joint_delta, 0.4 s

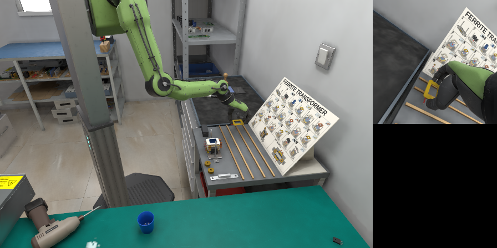R joints 0 23 81 -48 36, 480 -376 905, 3 -4 -100, 87 -49 4, 48, tips 15 16 124, 24 78 125, 7 79 125, -10 38 62. Torso joints 934. Base. Camera -263 -1055 1519, 46 71 -54, 84 -55 -1

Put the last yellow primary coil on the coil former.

R326604687466639485t501512499i499494500m500494499r500500500 B500500500
